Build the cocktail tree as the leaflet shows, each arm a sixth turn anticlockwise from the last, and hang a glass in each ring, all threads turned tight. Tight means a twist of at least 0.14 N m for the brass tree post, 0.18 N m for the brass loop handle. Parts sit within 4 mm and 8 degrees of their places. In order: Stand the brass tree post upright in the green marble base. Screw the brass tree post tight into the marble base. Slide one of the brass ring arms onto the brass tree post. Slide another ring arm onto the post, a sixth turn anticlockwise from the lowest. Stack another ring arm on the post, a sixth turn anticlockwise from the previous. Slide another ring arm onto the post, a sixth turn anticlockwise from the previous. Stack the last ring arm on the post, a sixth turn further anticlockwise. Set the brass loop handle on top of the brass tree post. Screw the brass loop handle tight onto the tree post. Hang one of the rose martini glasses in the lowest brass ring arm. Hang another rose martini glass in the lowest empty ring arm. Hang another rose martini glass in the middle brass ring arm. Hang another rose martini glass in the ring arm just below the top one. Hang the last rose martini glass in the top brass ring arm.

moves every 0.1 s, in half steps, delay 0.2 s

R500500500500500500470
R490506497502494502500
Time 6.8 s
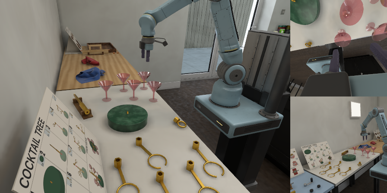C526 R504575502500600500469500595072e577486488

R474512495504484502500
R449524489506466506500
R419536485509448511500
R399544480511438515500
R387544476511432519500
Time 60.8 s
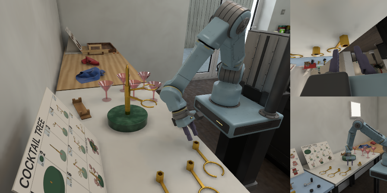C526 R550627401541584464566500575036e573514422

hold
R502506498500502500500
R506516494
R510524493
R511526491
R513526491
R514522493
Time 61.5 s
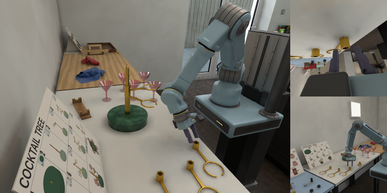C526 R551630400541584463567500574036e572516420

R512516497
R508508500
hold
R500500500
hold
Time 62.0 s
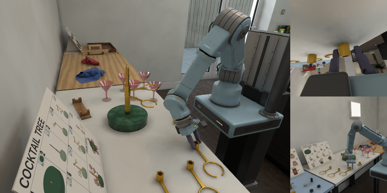C526 R554635398541584463567500574036e572519418

hold
R500500500500500500464
hold
hold
hold
hold
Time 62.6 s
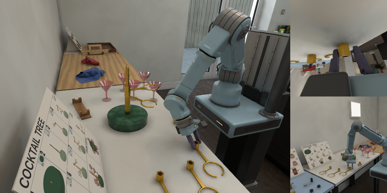C526 R554635398541584463567500574029e572519418

hold
hold
R500492500
R500482500
R500460502500498500500
R496436506500492500500
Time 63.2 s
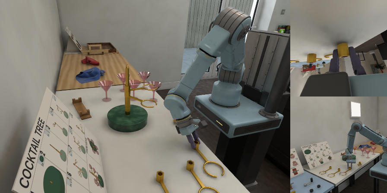C526 R554634398541584464567500574024e572519418

R483420517500474500500
R466418530500456500500e500466538
R452426541500438500500e486482529
R447432549500426500500e474492529
R439434555500420498500e466494532
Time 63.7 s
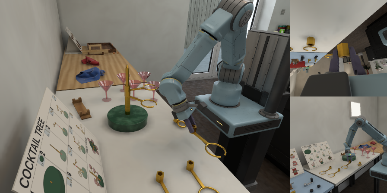C526 R549615403548584475547500588024e576509426

R435432558500416498500e466496532
R433432560500414500500e472494530
R431432558500414500500e478494529
R429430558500414500500e485492525
R429430558500414498500
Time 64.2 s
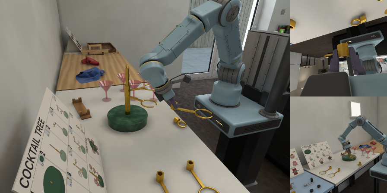C526 R532597418552584516471500596024e569506434

R429430558500414498500
R425432556500412500500
R425432554500412500500
R425430554500414500500
R425430552500412500500
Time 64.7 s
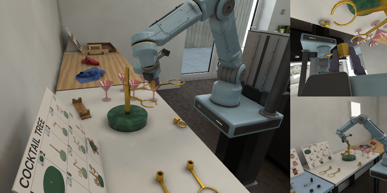C526 R512578434524584548411500545024e567503442

R423430552502412500500
R431440544502422500500
R442458535500434500500
R461480524500454500500
R481498513500476500500
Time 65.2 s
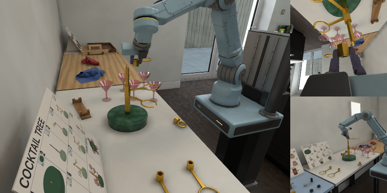C526 R492560447484584552404500471024e571495453

R492506502
R498502500502496500500
hold
hold
R494502506
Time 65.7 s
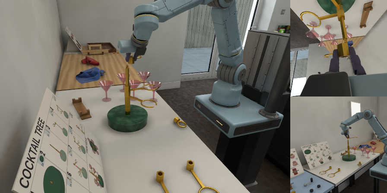C526 R488559449476584549411500455024e573493457

R485504511502502500500
R481506515504502502500
R481506515504500502500
R487506511
R492510506502500500500
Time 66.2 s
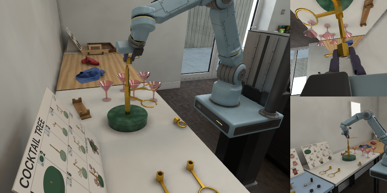C526 R485561451475583551410500456024e571494457

R496516502
R498522500
R500524500
R502526500
R502532500
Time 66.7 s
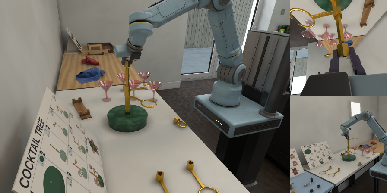C526 R484565453475582552410501456024e568495456

R500536500
R500546500
R500556500
R500556500
R500550500
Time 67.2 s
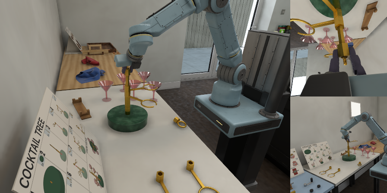C526 R484576453475582551410501456024e566497455

R500538500e491514483
R500524500
R500514500
R500508500
R500504500
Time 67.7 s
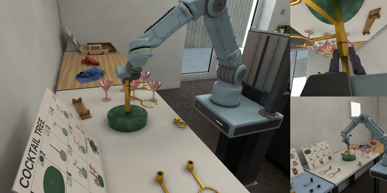C526 R484586453475582551410501456024e562501451

hold
hold
R500504500500500500512
R502502500
R508490494
R517474483
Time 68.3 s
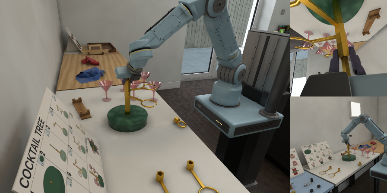C526 R484587453474582551410500456026e562501451

R528464464500502500500
R537470446500508498500
R548496429500512498500
R557524417500516500500
R563542409500520500500
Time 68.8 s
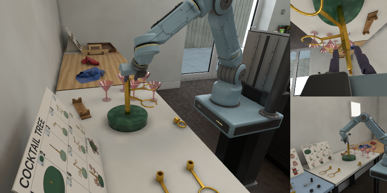C526 R491581443477582552409500459036e567499450

R565550406498522500500
R567552406498522500500
R567552406500522498500
R565552406500522498500
R565552406498522500500
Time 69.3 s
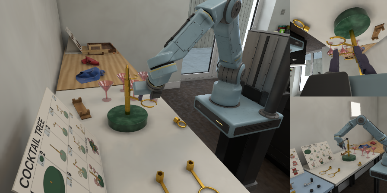C526 R509593418487583555403500477036e570505436

R567550406498522500500
R568552404498522500500
R565552406498522500500
R567552406498522500500
R565552406500522500500
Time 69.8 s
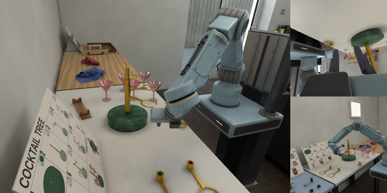C526 R527607392499583555400500498036e572518419

R565552408498522500500
R556552427498518500500
R545550450498514500500
R527542476500510500500
R512528497
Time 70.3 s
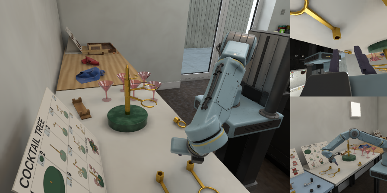C526 R545621370509584554401499517036e575535405

R504514504
R502504502498500498500
hold
hold
R500508506
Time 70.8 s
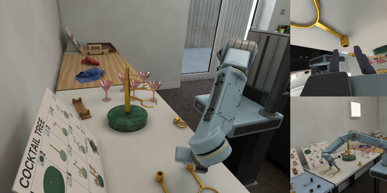C526 R548627368511584553402500520036e576540402

R499518514500502502500
R501524518
R503526520500500500500
R501528518
R497524516
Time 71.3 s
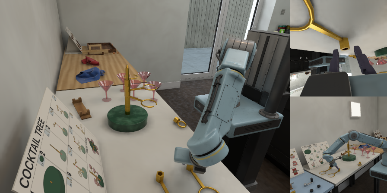C526 R548631371511584553402500521036e575540402

R497516512
R498508506
hold
hold
hold
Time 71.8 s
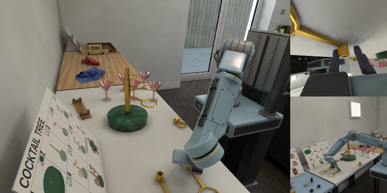C526 R547635374511584553402500521036e574540403

R500500500500500500464
hold
hold
hold
hold
hold
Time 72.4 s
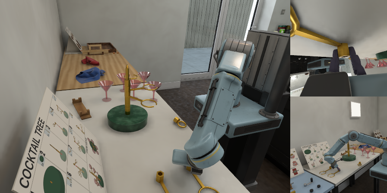C526 R547635374511584553402500521024e574540403

R500496500
R500488500
R500468502500502500500e510480505
R500442504500504500500
R491424516500516500500
R478414533500536500500
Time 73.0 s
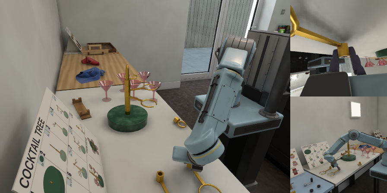C526 R547630375512584553402500522024e575538403

R463414550498556500500
R452418563498572500500
R442424569500580498500
R434424568500582498500
R428426566500582498500
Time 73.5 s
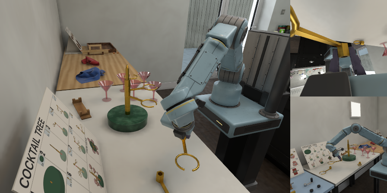C526 R538608386534584542423500563024e570524415

R428428564500582500500
R426430562500582500500
R424432564498582500500e475476557
R420434564498580500500
R422434564500580500500
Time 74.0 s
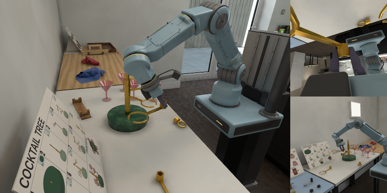C526 R519588404554584506490500599024e560513434

R420434568500582500500
R420434570498582500500
R422438574498578500500
R424440578500574500500
R429444586500562500500
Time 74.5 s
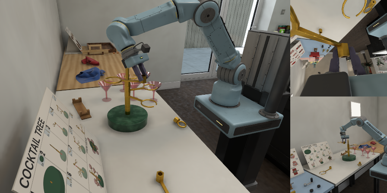C526 R497571422542584466562500578024e555508448

R441448595500546502500
R457462596500528502500e484498541
R477482585500512500500
R491500562
R498510534
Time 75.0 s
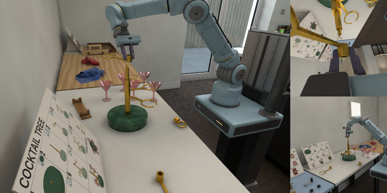C526 R481558447523584451590501544024e551506460

R501510514
hold
hold
hold
R498502492
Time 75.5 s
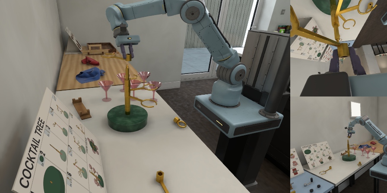C526 R481559454524584451590500544024e549507464

R497504484
R497506478
R497508478
R497510484
R497512490
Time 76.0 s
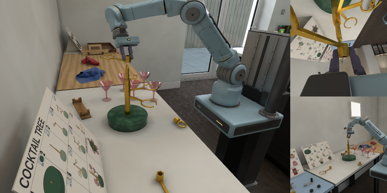C526 R480561450524584451590500544024e549507463

R498518496
R500522500502500500500
R500524502
R500526500
R500530500
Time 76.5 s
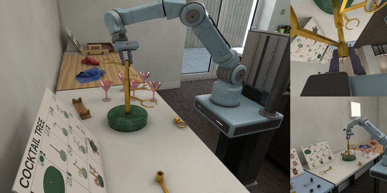C526 R480565448524584452590500544024e548509461

R500534500
R500542500
R500546500
R500536500
R500524500
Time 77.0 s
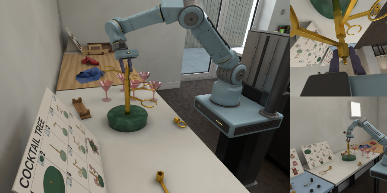C526 R480575448524584452590500544024e546511459

R500514500
R500508500
hold
R500504500
hold
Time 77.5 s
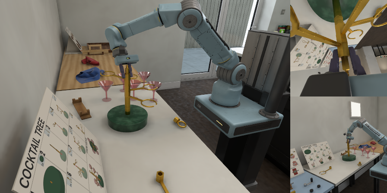C526 R480580448524584452590500544024e545513458

hold
R500504500500500500512
R498502502
R492490508
R487470511500498500500
R491454510500490500500
R500450500500476500500
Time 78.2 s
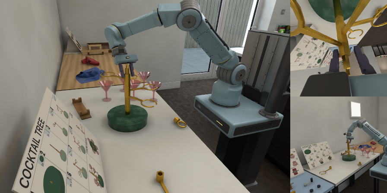C526 R478579449524584452590500544036e544513458

R520464471500452500500e498502502
R537486444500432500500
R550508423500420500500
R555520419500416500500
R553528419500414500500
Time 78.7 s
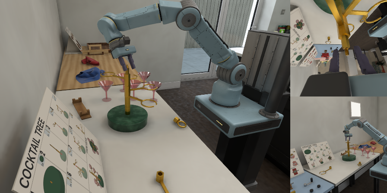C526 R483570442541584465565500576036e543513461

R551534419502412500500
R551538421502412500500
R549540421500414500500e516526433
R544542422500414500500e522526429
R542544424500414500500e526524431
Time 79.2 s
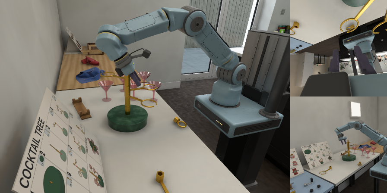C526 R498579420553584507488500599036e545518448

R540544424500414500500
R538546424500414500500
R536548422500414502500
R536550422500414502500
R534552422500414500500
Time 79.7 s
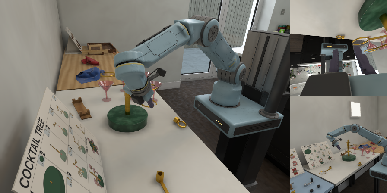C526 R509591399532584544419500559036e552525430

R535554420502414500500
R533556420500414502500
R532558422500414502500
R530564422500414500500
R526566425500418500500
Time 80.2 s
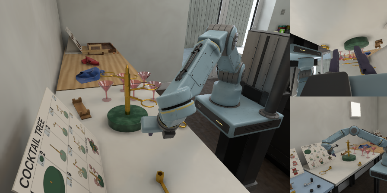C526 R518606377489584553402500481036e564530415

R517568441498428502500
R506566460498444502500
R497552482498466500500
R494534498498486500500
R492516504
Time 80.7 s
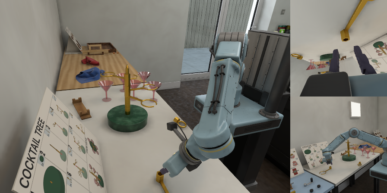C526 R523623361459583536434500425036e571535407

hold
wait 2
R500500502
hold
R494508504
R490516505
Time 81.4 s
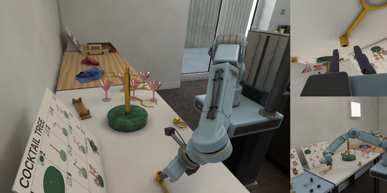C526 R522627362458584534436500423036e570537407

R485524509500502500500
R485528511
R483530511
R484524507
R490514503
